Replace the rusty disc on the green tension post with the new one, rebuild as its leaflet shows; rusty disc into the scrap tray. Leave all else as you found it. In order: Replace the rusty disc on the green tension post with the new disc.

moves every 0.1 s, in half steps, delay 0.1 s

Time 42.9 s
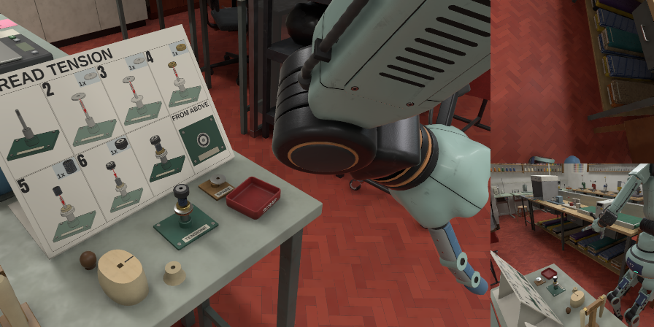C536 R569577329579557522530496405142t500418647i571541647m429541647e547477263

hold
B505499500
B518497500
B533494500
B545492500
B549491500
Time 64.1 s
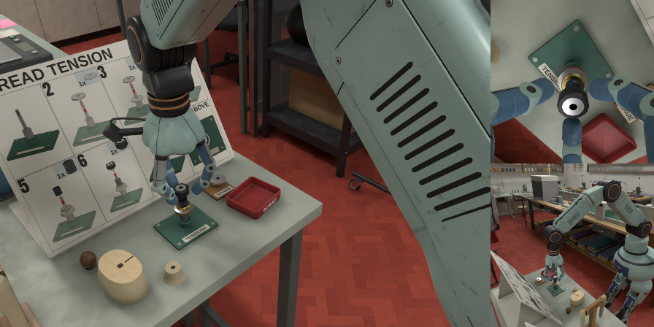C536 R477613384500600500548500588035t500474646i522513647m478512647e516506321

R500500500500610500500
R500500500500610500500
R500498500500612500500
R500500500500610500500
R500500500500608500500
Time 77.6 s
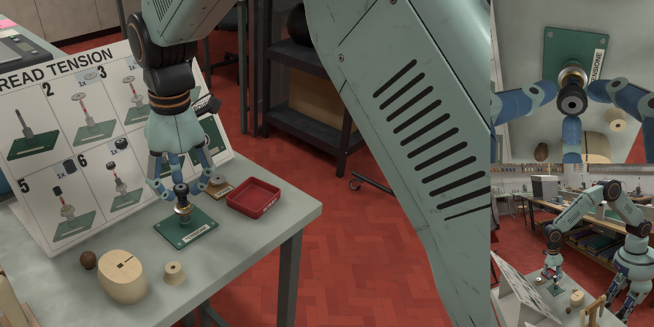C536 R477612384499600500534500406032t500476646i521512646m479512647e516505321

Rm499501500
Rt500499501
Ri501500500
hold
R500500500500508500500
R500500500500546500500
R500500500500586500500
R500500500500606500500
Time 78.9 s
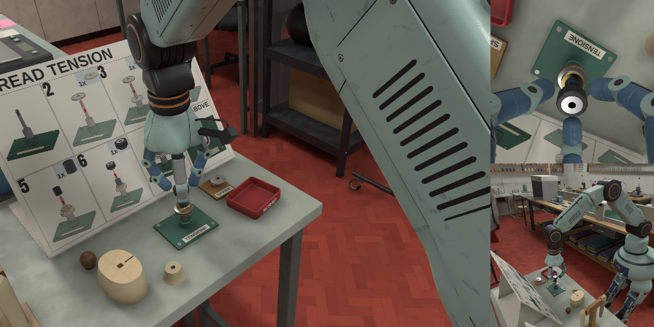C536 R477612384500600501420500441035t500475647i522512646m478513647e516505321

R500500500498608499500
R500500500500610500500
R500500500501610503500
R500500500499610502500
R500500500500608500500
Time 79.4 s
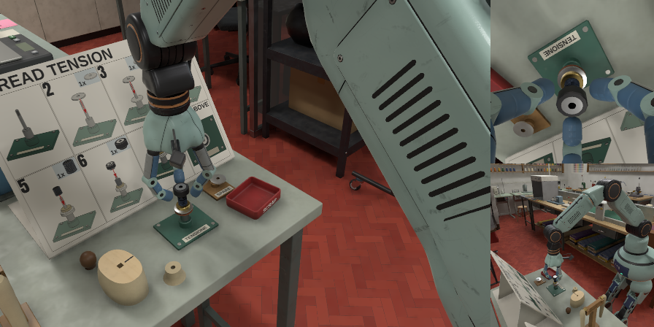C536 R477612384500600500408500540035t500475647i522512646m478513647e516505321

R500500500500608500500
R500500500499610502500
R500500500499612502500
R500500500500608500500
R500500500500608500500
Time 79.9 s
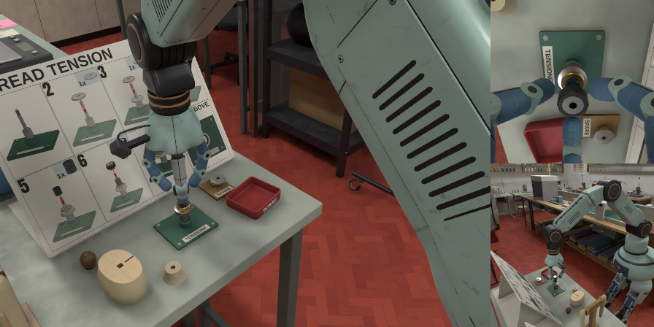C536 R477612384500600500488500599035t500475647i522512646m478513647e516505321

R500500500500610500500
R500500500500608500500
R500500500499608502500
R500500500499608502500
R500500500500610500500
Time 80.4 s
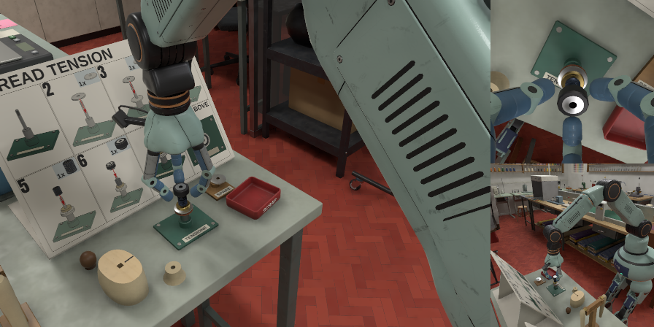C536 R477612384500600499580500560035t500475647i522512646m478513647e516505321

R500500500500610500500
R500500500500610500500
R500500500500610500500
R500500500500608500500
R500500500500600500500
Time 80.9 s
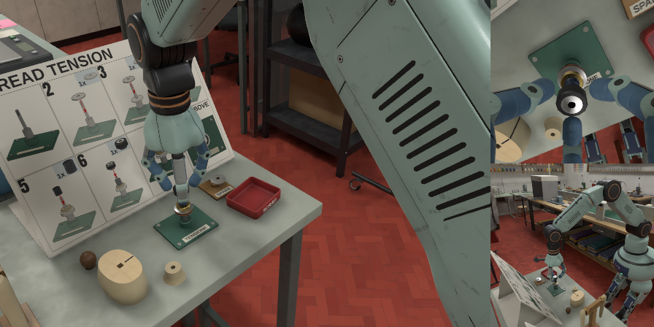C536 R477612384500600500592500462035t500475647i522512646m478513647e516505321

R500500500500564500500
R500500500500524500500
hold
Rt500506500i496498500m504497500
hold
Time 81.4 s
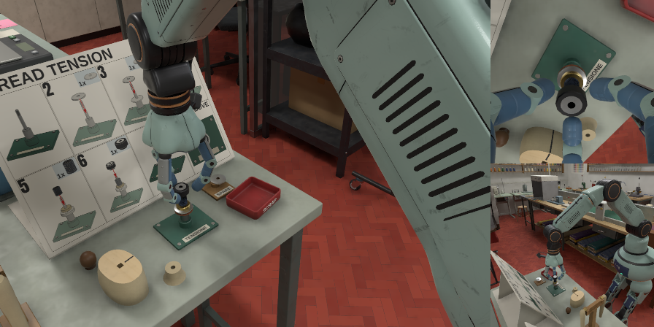C536 R477612384500600500570500429035t500475647i522512646m478513647e516505321

Rt500506500i496498500m505497500
Rt500501500i496498500m505498500
Ri496498500m505498500
Rt500500499i496498500m501500500
Rt500505498i497499498m504498498
Rt500509496i492496496m509495495
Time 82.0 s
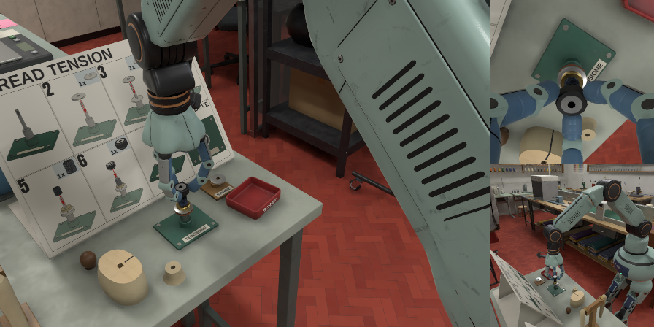C536 R477612384500600500571500429023t500480647i517510647m483509647e516505321

Rt500511496i491495495m511494494
Rt500509497
R500500500500492500500m510494495
R500498500500454500500
R500498500500412500500i491494495
R500500500500394500500
R500500500500388500500t500510496i490492494m512493494
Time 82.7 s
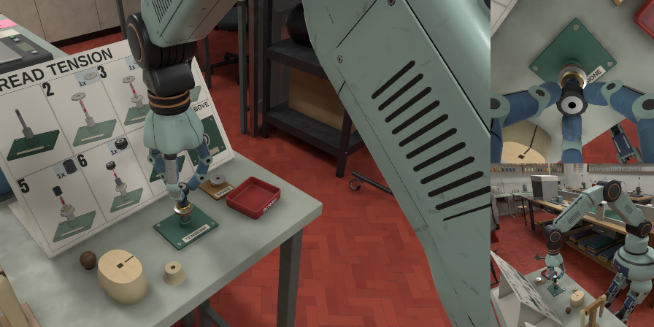C536 R477612384500600500590500457022t500481647i516510646m484509646e516505321

R500498500500392500500t500511495i488491494m513493493
R500498500502388501500i488491493m514492493
R500498500502390501500
R500498500501390498500t500511495
R500500500501392498500
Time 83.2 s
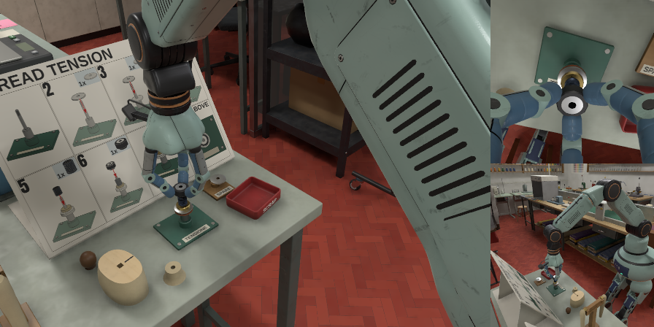C536 R477612384500600500582500557021t500481647i516510646m484509646e516505321

R500498500500392500500
R500498500500390500500
R500500500500390500500
R501498498501388498500
R501498498501390498500
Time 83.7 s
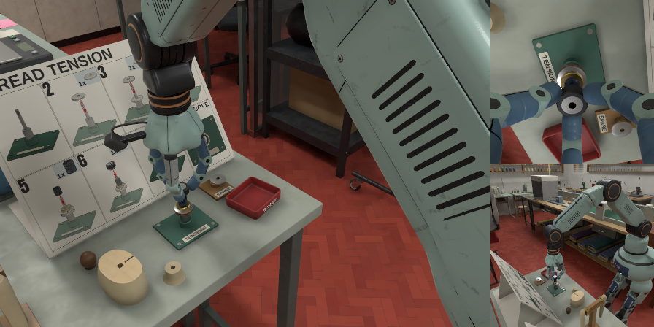C536 R477612384500600500492500600021t500481647i516510646m484509646e516505321

R500498500500390500500
R500498500500392500500
R501498498501390498500
R501498498501390498500
R501498498500392500500
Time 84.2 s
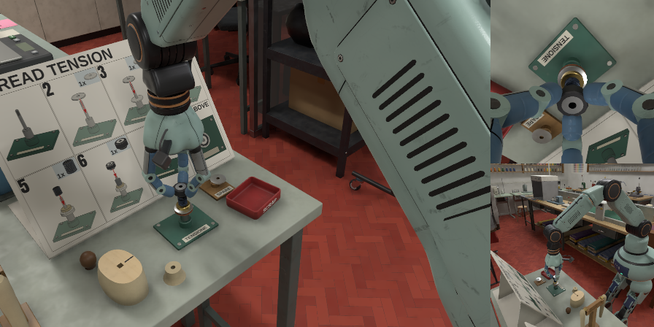C536 R477612384500600500410500543021t500482646i516510646m484509647e516505321

R501498498500390500500i488490493m515493492
R500498500501390498500
R500498500501390498500
R501498498500390500500
R501498498500388500500
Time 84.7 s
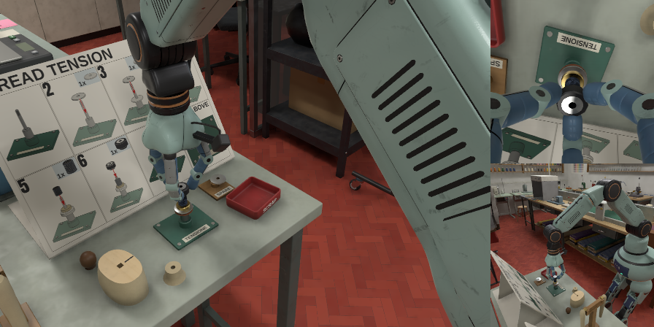C536 R477612384500600500417500445021t500481647i516510646m485509646e516505321

R501498498501390498500
R501498498501390498500
R500500500500392500500
R500500500500398500500
R500496500500438500500
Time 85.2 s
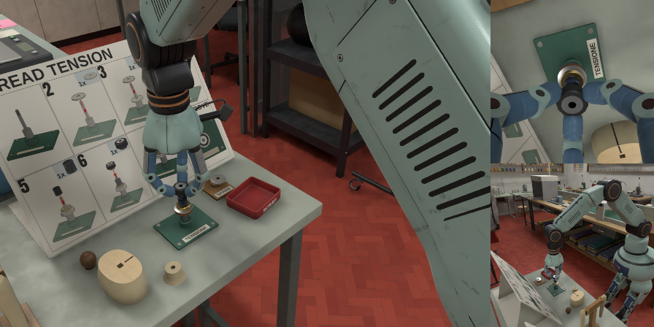C536 R477612384500600500507500400021t500481647i517509646m485509646e516505321

R500492500500476500500m513492493
Rt500510496i489492494m511493494
Rt500508497i491494496m508494496
hold
hold
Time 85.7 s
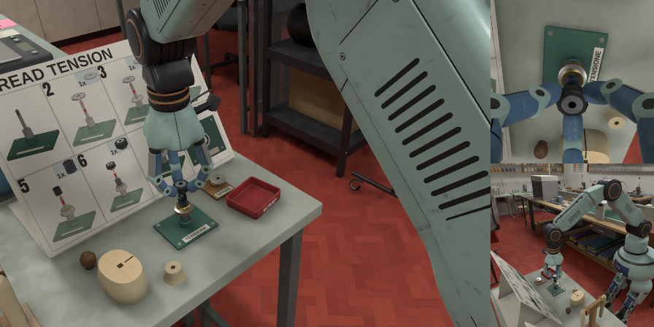C536 R477611384500600500535500406021t500481647i517509646m485509646e517505321

R503476497i491493495
R509456493500502500500
R532470477500508500500
R556500461500518500500
R571520450500524500500
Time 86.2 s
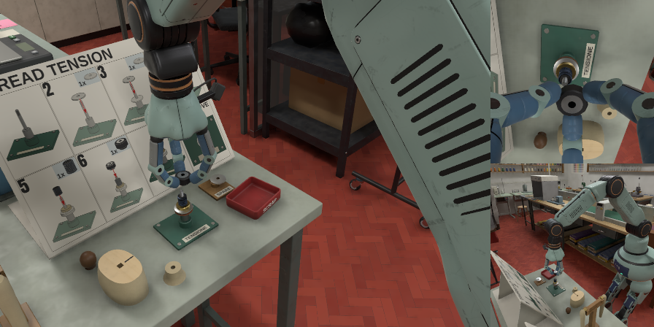C536 R480605382500600500532500405022t500481647i517509646m485509646e519500317

R575536447498526499500
R559560458498526499500
R540580472500528500500t500510496i489493494m510494495
R522586485501526498500t500509496i491494495m508494496
R506576496501520498500t500510496i489493495m510494495
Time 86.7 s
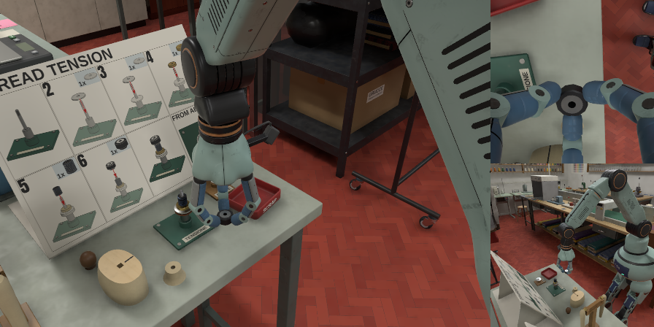C536 R496619370499600500508500400021t500481647i517509646m485509646e525495315

R500556500500512500500t500511495i488492494m511493494
R500532500t500509496i490494495m509494495
R500514500t500503499i497498499m503498499
Rt500499500i501500500m499501500
Rt500496500i503501500m497502500
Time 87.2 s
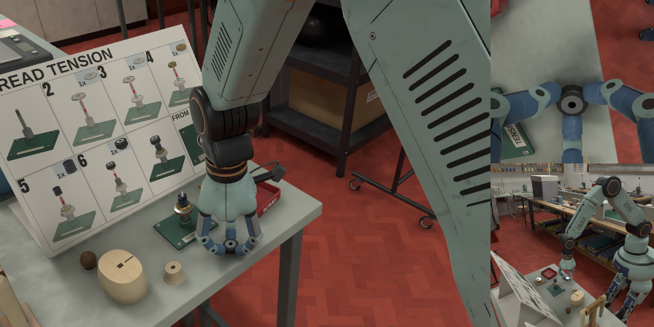C536 R497632370500600500498500400022t500481647i517509646m485509646e522501320

R500500500t500495500i504502500m496502500
Rt500491500i508505500m492504500
Rt500494500i506504500
Ri503502500
Rm498501500
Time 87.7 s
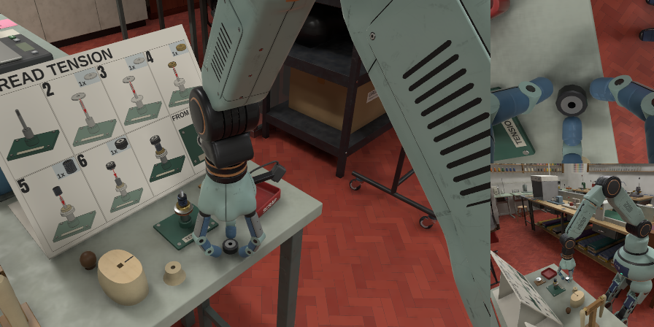C536 R497631370500600500498500400038t500472647i524513646m478513646e522501320

hold
Rt500501500
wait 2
R500470500500498500500
R497438501500496500500
R485418511500494500500
R468414523498494499500
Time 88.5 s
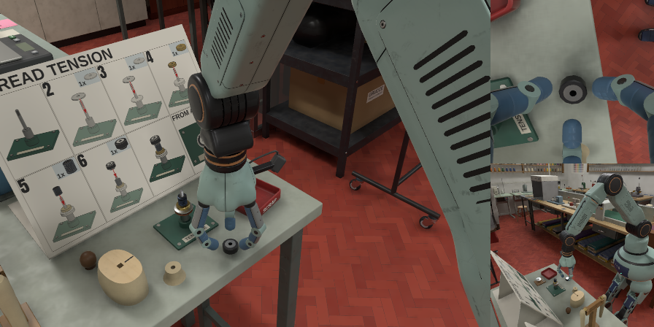C536 R497625370500600501499501400040t500472647i524514646m476514647e524498317

R444426539498494499500
R429450550500492500500
R428478552500494500500
R435504546500496500500
R460542528
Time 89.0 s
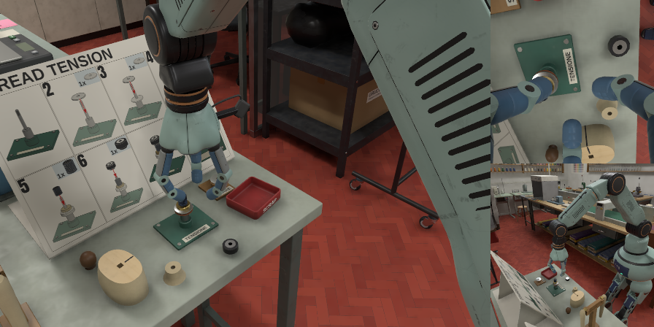C536 R482608380500600500506500400040t500472647i524514646m476514647e520500317

R485570511
R497566503
R500542500
R503520499
hold
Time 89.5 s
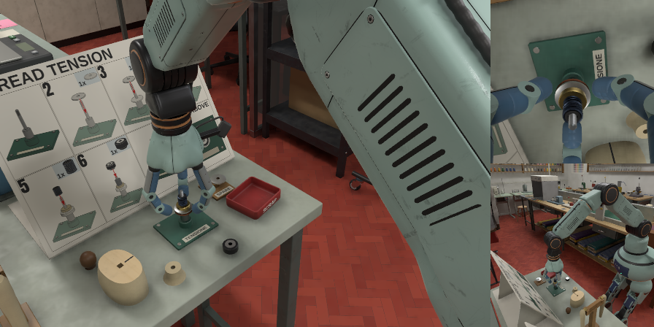C536 R477622384500600500506500400040t500472647i524514646m476514647e514509324

hold
hold
R498502499
Rt500506500i496498500m504498500
R497502501
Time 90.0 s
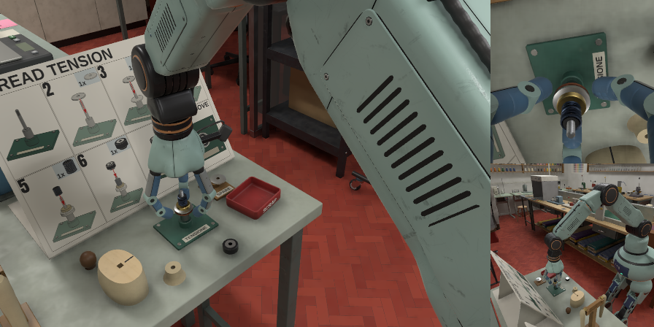C536 R477623384500600500506500400040t500473647i524514646m476514647e514510324

Rt500506500i496498500m504498500
Rt500506500i496498500m504498500
Rt500506500i496498500m504498500
Rt500500499i501500500m504498500
Rt500504498i497498499m502499499
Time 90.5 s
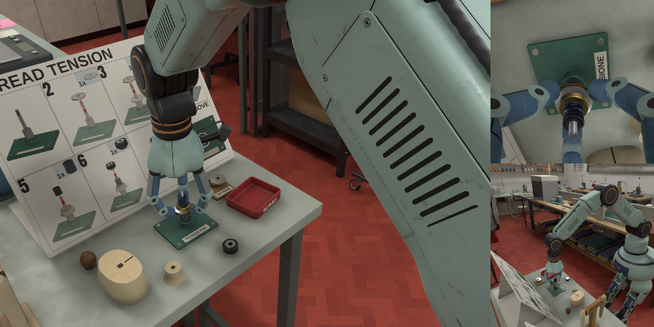C536 R476623385500600500506500400028t500480648i520512647m481511647e514510324

Rt500507497i493496497m506496497
Rt500509497i490494496m507496496
Ri491495496
Rm507496497
hold
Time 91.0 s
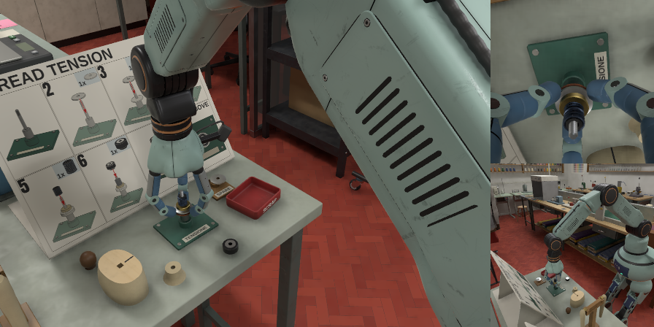C536 R477623384500600500506500400026t500481647i519511647m482511646e514510324

hold
R501496498
R501492498
R501488498
R501480498t500509496i490494496m509496496
R500466500t500510496i489494495m510495495
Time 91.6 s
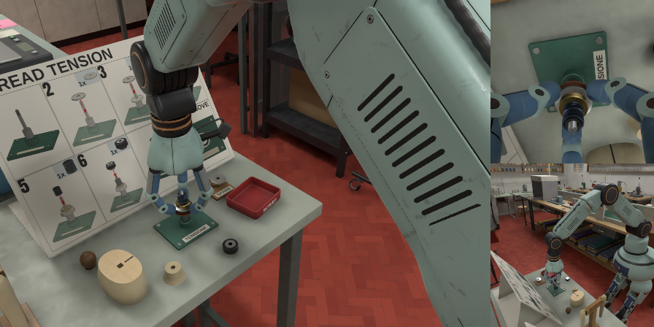C536 R477621384500600500506500400027t500480647i519511646m481510646e514509324

R498454499m511495495
R499446497t500509496i490495496m509496496
R502448496t500507497i492496497m507497497
R510456491t500508497i491495496m509496497
R523468486t500507497i492495496m508496497
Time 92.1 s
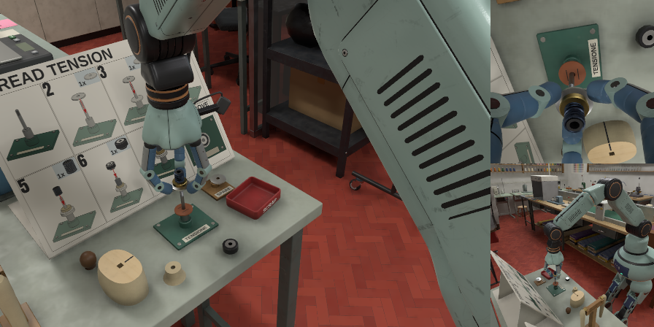C536 R477608384500600501506501400026t500481647i519512647m481511646e517504320

R542488472498502499500
R556506461500506500500
R560516456500506500500
R559520458500506500500i491494496m510495496
R550536465498506499500t500506498m508496497
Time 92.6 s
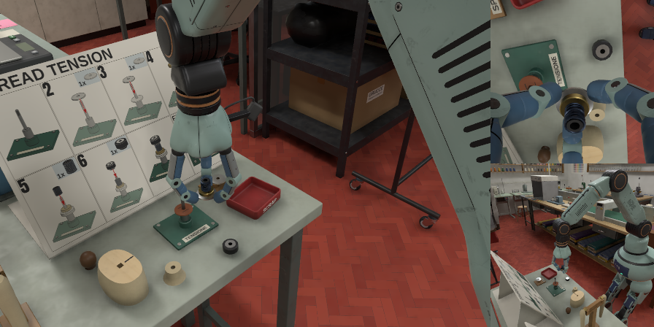C536 R490608374500600500503500400026t500481647i519512646m481511646e523495314

R540550473498506499500
R522552485500504500500
R506544496500504500500i492495496
R501528498
hold
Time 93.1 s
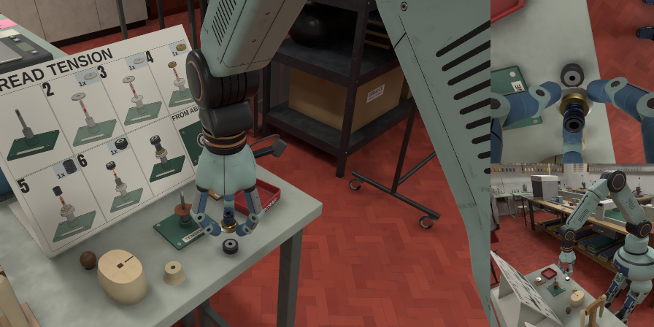C536 R497620369500600500498500400026t500481647i519511646m481511646e525495315

hold
hold
R501514503
R502530505
R501536503
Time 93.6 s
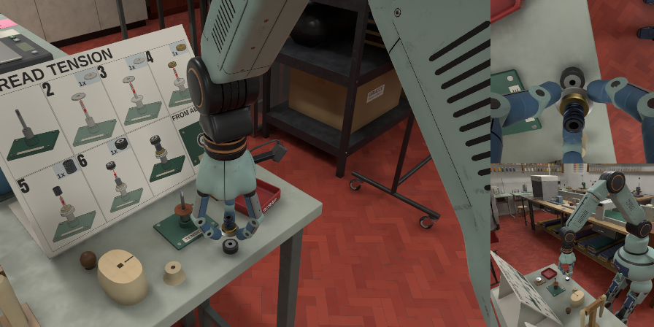C536 R497623370500600500498500400026t500481647i519511646m481511646e524496316

R499532502
R500526500
R500518500t500505498i494497498m506497497
Rt500502499i498499499m502499499
Rt500499500i501500500m499501500
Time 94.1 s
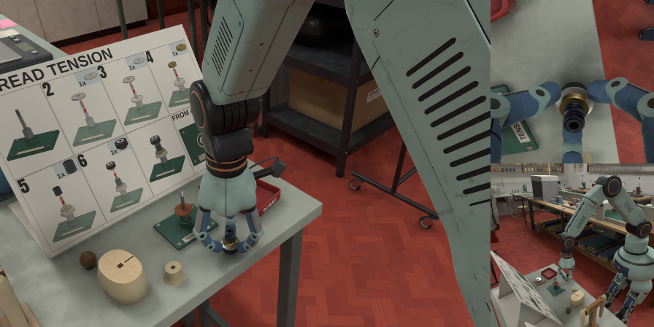C536 R497630370500600500498500400027t500481647i520512646m481511646e523501320

Rt500497500i503501500m497502500
Rt500495500i504502500m496503500
Rt500491500i506504500m494503500
Rt500494500i503502500m497501500
Ri501500500
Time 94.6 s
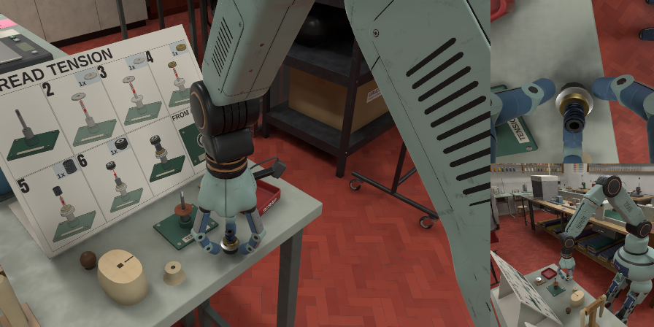C536 R497630370500600500498500400040t500473647i525514646m476514646e523501320

Ri499499500
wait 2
R502470501500498500500
R499436502500496500500
R488414508500494500500
R472410519500494500500
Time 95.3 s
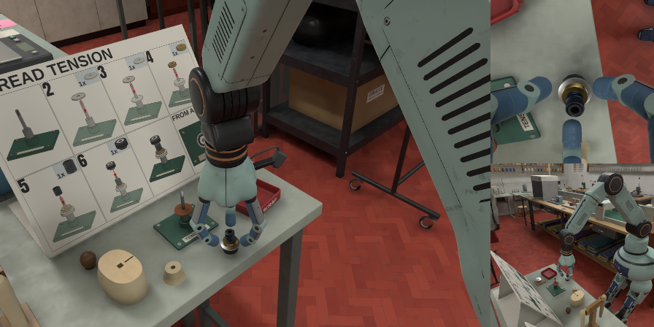C536 R497623370500600500499500400041t500472647i524514646m475514646e524497317

R447428536500494500500
R427460549498492499500
R418492554498494499500
R427520549500496500500
R458554528
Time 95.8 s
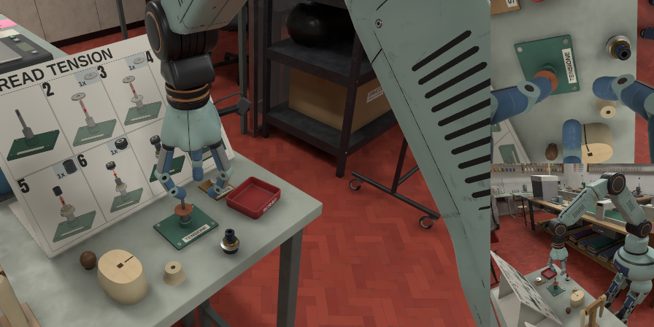C536 R482608381500600500506500400041t500472647i524514646m475514646e520500317

R485578511
R497570501
R500546500
R500520500
hold
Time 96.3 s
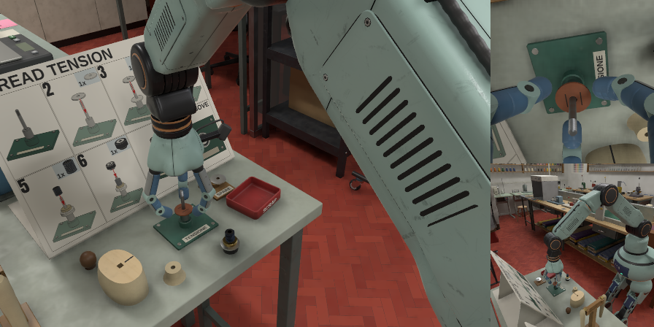C536 R477623384500600500506500400041t500472647i524514646m475514646e514510324

hold
Rt500506499i496498500m504498500
hold
Rt500506500i496498500m504498500
Rt500505500i496498500m504498500
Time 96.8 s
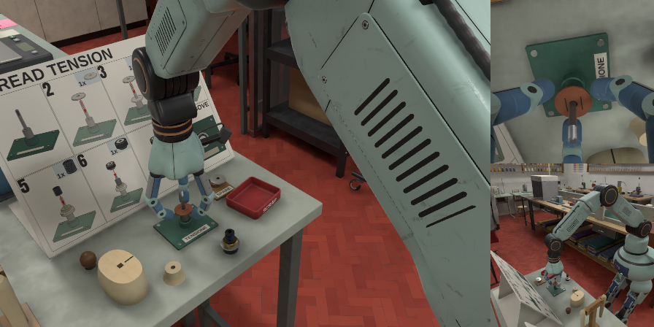C536 R477624384500600500506500400034t500476646i522513646m478513647e514510324

Rt500504500i496498500m504498500
Rt500501500i498499500m504498500
Rt500502499i497498499m502499499
Rt500506498i493496497m506496497
Rt500509496i489494495m510494495
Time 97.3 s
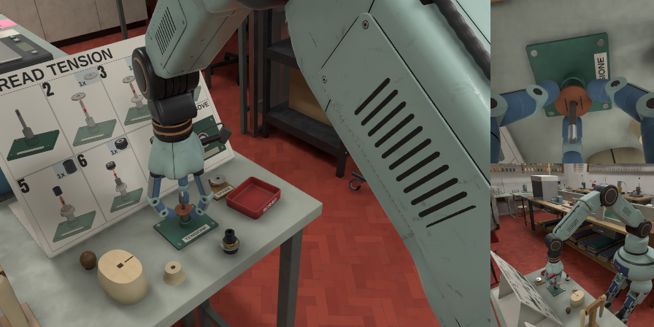C536 R477624384500600500506500400028t500479647i520511647m481511647e514510324

Rt500509496i488494495m511494495
Ri489494495
hold
hold
R501482498
R501462498
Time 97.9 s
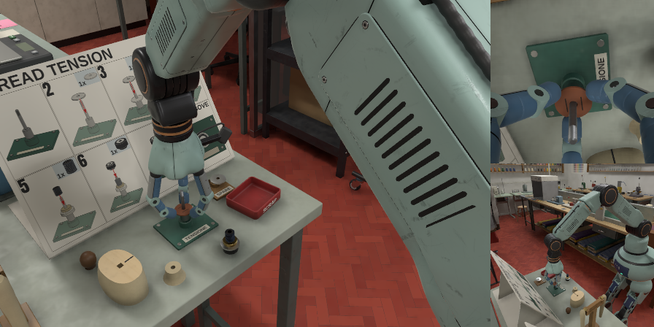C536 R477624384500600500506500400026t500480646i519511647m481510646e514510324

R501454498
R500452500
R500452500
R502452501
R514458508
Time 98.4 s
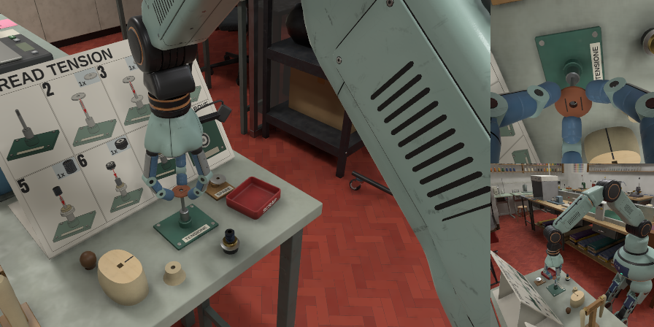C536 R477612384500600500506500400026t500480646i519511646m481510646e516505321

R531468520500504500500
R552490535500508500500
R570512545498510499500
R576524550498512499500
R578526551501512498500
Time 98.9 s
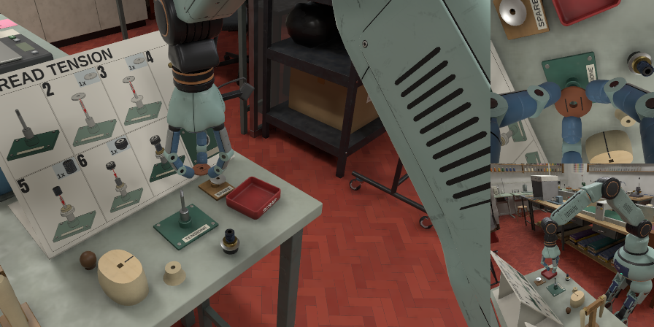C536 R487607391500600500501500400026t500480646i519511646m481510646e522504323

R572538546503514499500
R564550538502514501500
R539556525500510500500
R519552512501508498500
R505530504
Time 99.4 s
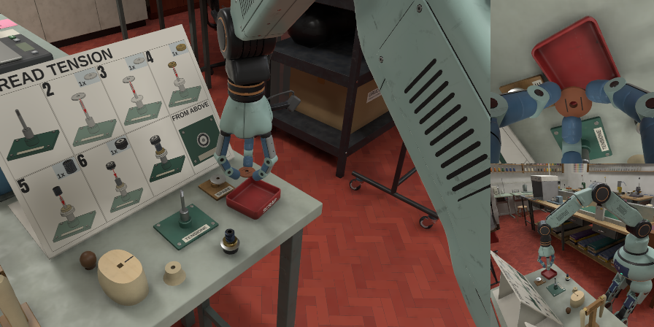C536 R505618402499600499490499401026t500480646i519511646m481510646e528511331

R501508498
hold
hold
R500516500500508500500
R500532500500514500500
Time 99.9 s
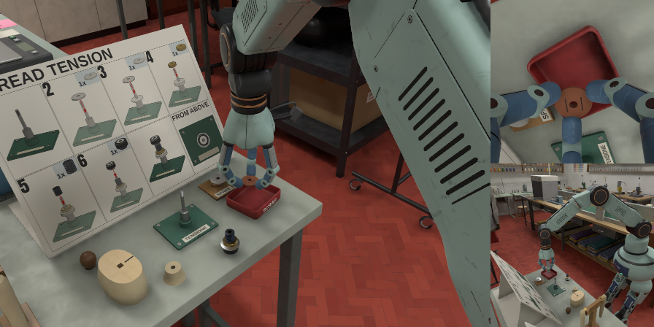C536 R506622402500600500488500401026t500480646i519511646m481510646e528513333

R500536500500510500500
R500532500t500506498i492495496m509497496
R500518500t500502499i497498499m503499499
Rt500499500i501501500m499500500
Rt500497500i502502500m497501500
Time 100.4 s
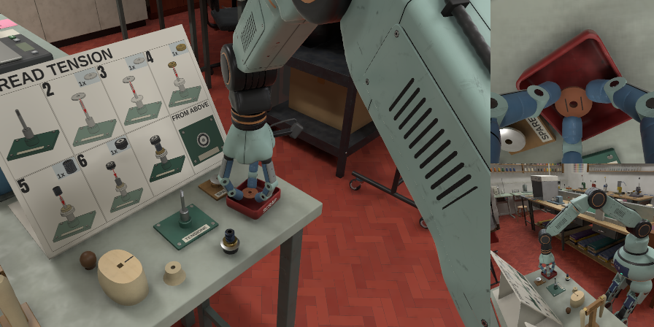C536 R506630402500600500481500402027t500480646i519511647m481511646e527517335

Rt500496500i503502500m497501500
hold
Rm499501500
Rt500498500
hold
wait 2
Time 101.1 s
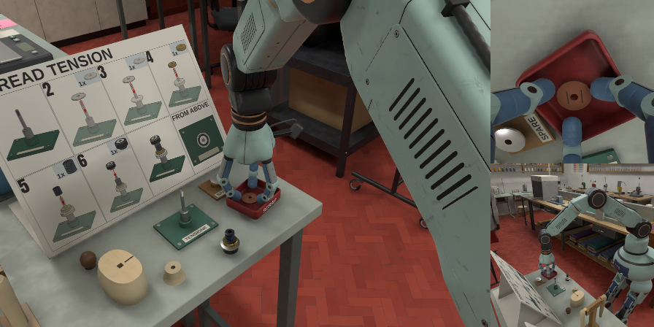C536 R506630402500600500481500402036t500474646i523513647m478512646e527516335

R500476500
R497452501500502500500
R489448506500508500500
R479460513500516500500t500498500i501501500m498501500
R474474519500526500500
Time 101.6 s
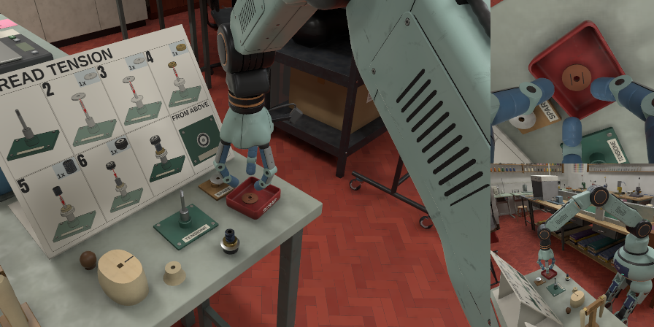C536 R504621403500600500477500403036t500474646i523513647m478513646e527513333

R474490519499532502500
R474498519499534502500m499501500
R472500519500534500500
R472500519500534500500
R473502517500532500500
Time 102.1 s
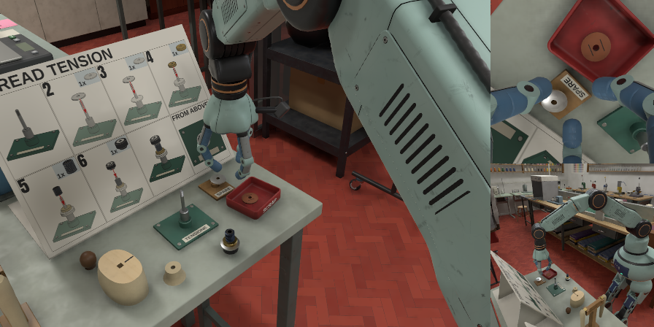C536 R497619408500600500449500414040t500472646i524514647m476514647e524518335

R473504517500532500500
R476510516500532500500
R480524516502522501500
R485532511502510501500
R491522505
